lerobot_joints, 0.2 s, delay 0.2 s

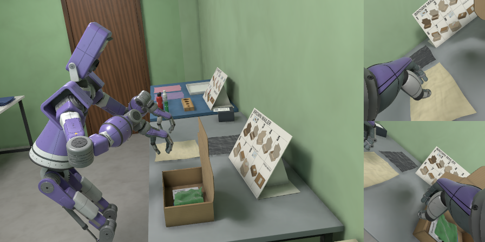R joints 57 69 -40 135 44 -69 49, 449 -217 163, 9 2 -100, 98 19 9, 24, tips 15 27 124, 21 67 126, 4 66 125, -12 67 122. L joints 61 25 -42 125 18 -106 50, 475 80 148, 0 0 -100, -100 0 0, 24, tips 15 -27 124, 21 -66 125, 4 -66 125, -13 -67 122. Torso joints 444. Base. Camera 483 -1613 779, 5 94 -33, 99 -8 -9
{"right_j1.pos": 57.4, "right_j2.pos": 69.0, "right_j3.pos": -39.7, "right_j4.pos": 134.8, "right_j5.pos": 43.7, "right_j6.pos": -69.1, "right_j7.pos": 48.5, "right_grip.pos": 25, "right_thumb_x.pos": 15.2, "right_thumb_y.pos": 27.3, "right_thumb_z.pos": 124.3, "right_index_x.pos": 20.7, "right_index_y.pos": 66.5, "right_index_z.pos": 125.8, "right_middle_x.pos": 4.1, "right_middle_y.pos": 66.4, "right_middle_z.pos": 125.3, "right_ring_x.pos": -12.4, "right_ring_y.pos": 67.0, "right_ring_z.pos": 121.9, "left_j1.pos": 60.7, "left_j2.pos": 24.6, "left_j3.pos": -41.6, "left_j4.pos": 124.5, "left_j5.pos": 18.0, "left_j6.pos": -106.3, "left_j7.pos": 49.7, "left_grip.pos": 25, "left_thumb_x.pos": 15.3, "left_thumb_y.pos": -27.4, "left_thumb_z.pos": 124.4, "left_index_x.pos": 21.1, "left_index_y.pos": -66.3, "left_index_z.pos": 125.2, "left_middle_x.pos": 3.9, "left_middle_y.pos": -66.4, "left_middle_z.pos": 125.5, "left_ring_x.pos": -12.7, "left_ring_y.pos": -66.5, "left_ring_z.pos": 121.8, "t1.pos": 443.6, "forward.pos": 0.0, "left.pos": 0.0, "turn_left.pos": 0.0}

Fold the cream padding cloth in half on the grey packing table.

{"right_j1.pos": 57.5, "right_j2.pos": 68.8, "right_j3.pos": -39.7, "right_j4.pos": 134.8, "right_j5.pos": 43.6, "right_j6.pos": -69.3, "right_j7.pos": 48.5, "right_grip.pos": 25, "right_thumb_x.pos": 15.1, "right_thumb_y.pos": 26.9, "right_thumb_z.pos": 124.2, "right_index_x.pos": 21.1, "right_index_y.pos": 66.1, "right_index_z.pos": 125.9, "right_middle_x.pos": 4.1, "right_middle_y.pos": 66.8, "right_middle_z.pos": 125.1, "right_ring_x.pos": -12.4, "right_ring_y.pos": 66.7, "right_ring_z.pos": 122.1, "left_j1.pos": 60.6, "left_j2.pos": 24.7, "left_j3.pos": -41.5, "left_j4.pos": 124.6, "left_j5.pos": 18.1, "left_j6.pos": -106.2, "left_j7.pos": 49.7, "left_grip.pos": 25, "left_thumb_x.pos": 15.4, "left_thumb_y.pos": -27.2, "left_thumb_z.pos": 124.4, "left_index_x.pos": 21.1, "left_index_y.pos": -66.3, "left_index_z.pos": 125.2, "left_middle_x.pos": 4.0, "left_middle_y.pos": -66.4, "left_middle_z.pos": 125.5, "left_ring_x.pos": -12.7, "left_ring_y.pos": -66.6, "left_ring_z.pos": 121.7, "t1.pos": 443.6, "forward.pos": -3.4, "left.pos": 55.1, "turn_left.pos": 0.0}
